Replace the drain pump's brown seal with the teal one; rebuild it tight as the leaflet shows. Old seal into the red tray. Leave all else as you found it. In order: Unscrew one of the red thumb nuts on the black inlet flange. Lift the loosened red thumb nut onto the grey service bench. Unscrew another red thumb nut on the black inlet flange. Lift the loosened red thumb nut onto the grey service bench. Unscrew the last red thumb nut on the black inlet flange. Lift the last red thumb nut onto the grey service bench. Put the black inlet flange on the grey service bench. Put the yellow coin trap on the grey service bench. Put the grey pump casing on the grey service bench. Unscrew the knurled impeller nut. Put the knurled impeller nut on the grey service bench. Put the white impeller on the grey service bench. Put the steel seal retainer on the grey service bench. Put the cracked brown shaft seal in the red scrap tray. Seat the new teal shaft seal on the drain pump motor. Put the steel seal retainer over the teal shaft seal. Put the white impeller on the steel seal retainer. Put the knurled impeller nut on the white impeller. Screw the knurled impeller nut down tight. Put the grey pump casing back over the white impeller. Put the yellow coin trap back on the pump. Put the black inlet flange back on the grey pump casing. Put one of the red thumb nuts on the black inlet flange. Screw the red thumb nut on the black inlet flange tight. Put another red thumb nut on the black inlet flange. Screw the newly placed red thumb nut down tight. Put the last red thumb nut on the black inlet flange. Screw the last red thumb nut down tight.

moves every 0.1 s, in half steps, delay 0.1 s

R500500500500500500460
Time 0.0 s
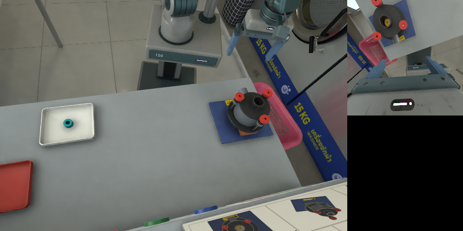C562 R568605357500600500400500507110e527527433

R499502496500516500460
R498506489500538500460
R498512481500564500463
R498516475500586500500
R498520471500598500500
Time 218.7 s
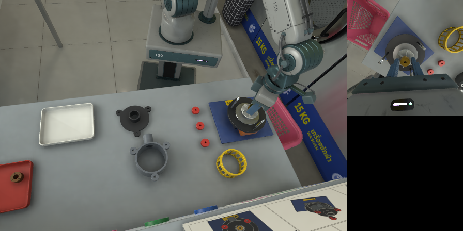C562 R580634329501600500455501411033e542539400

R500500500500386500500
R502500500500386500500
R498500500498386500500
R498498500498386500500
R500500500500386500500
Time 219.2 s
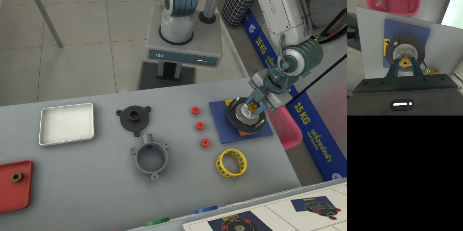C562 R580634329501600501555500417033e537539397

R500500500500386498500
R500500500498386498500e483502492
R500500502498386500500
R502500500498396500500
R498500498500412500500
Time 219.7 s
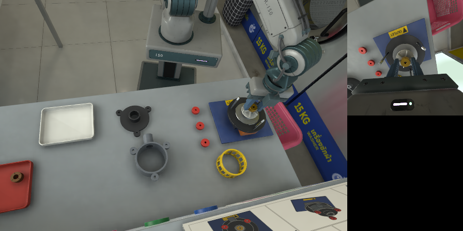C562 R580634329501600500600499506033e532540394

R498498500500436500500
R500500502500464500500
R500500502500484500500
R500500500
hold
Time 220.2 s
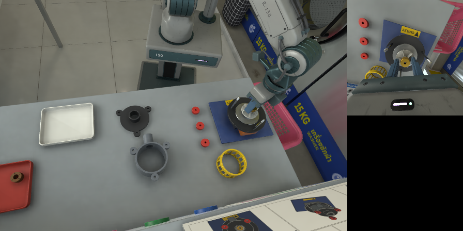C562 R580634329501600500584499554033e529541392

R500500500500500500467
hold
hold
R500500500
R500500500500508500500
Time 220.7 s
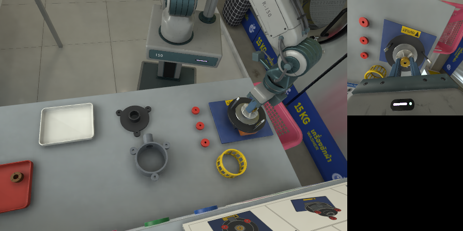C562 R580634329501600500584499554025e529541392

R500500500500546500500
R500500500500586500500
R500500500502606500500
R500500500502610500500
R500500500500610500500
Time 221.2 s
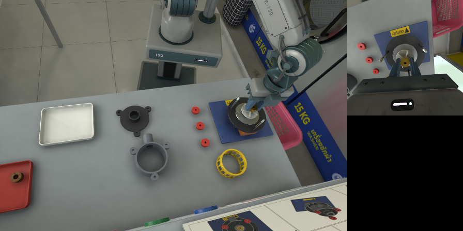C562 R580634329501600501599499485025e533540395

R500500500500610500500
R498500500502610500500
R498500500502610500500
R498500500502610500500
R498500502502610500500
